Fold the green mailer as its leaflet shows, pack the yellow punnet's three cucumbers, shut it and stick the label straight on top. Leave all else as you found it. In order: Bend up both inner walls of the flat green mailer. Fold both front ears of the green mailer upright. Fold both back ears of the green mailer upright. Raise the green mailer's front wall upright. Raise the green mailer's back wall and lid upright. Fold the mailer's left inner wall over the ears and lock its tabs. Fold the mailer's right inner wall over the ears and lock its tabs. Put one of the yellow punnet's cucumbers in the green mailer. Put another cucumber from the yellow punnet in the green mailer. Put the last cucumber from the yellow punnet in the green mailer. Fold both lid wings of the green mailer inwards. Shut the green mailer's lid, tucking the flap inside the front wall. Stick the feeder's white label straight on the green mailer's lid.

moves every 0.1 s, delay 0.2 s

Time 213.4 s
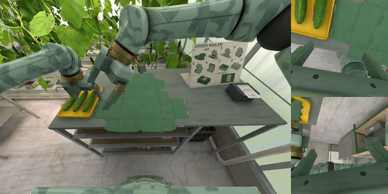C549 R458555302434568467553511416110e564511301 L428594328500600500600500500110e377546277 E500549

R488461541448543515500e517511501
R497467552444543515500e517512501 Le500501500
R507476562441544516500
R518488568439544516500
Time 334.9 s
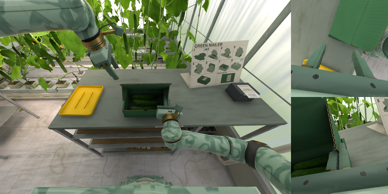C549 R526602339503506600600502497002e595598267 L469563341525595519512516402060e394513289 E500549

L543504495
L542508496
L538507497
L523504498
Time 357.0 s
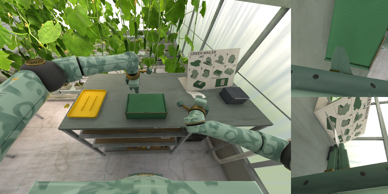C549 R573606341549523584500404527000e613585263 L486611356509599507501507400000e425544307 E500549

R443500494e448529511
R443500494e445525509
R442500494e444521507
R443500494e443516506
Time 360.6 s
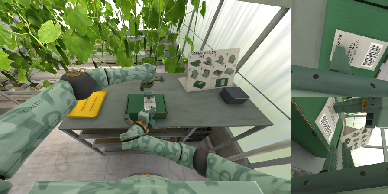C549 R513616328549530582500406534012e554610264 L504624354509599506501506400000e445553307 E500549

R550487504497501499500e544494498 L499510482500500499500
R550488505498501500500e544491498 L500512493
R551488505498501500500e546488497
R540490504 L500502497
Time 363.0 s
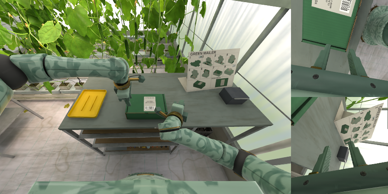C549 R547608330549537579500409542040e587606262 L477606334509599507501507400040e407537302 E500549

hold
hold
L499499499
hold
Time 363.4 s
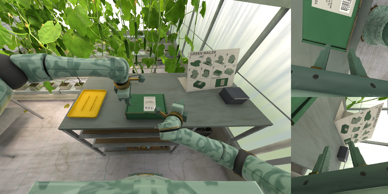C549 R547608330549537579500409543040e587606262 L477606334509599507501507400040e407537302 E500549

hold
L500500500
hold
hold
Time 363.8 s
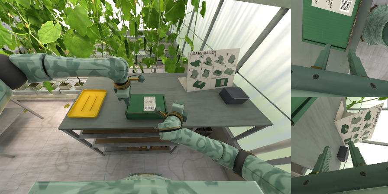C549 R547609330549537579500409543040e587606262 L476605334509599507501507400040e406537302 E500549

hold
hold
hold
hold
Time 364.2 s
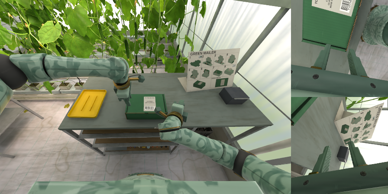C549 R547609330549537579500409543040e587606262 L477605334509599507501507400040e406537302 E500549

hold
hold
hold
hold
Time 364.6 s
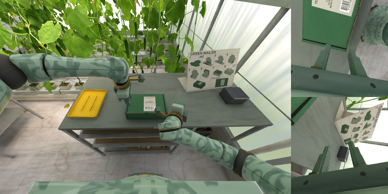C549 R547609330549537579500409543040e587606262 L477606334509599507501507400040e406537302 E500549

done
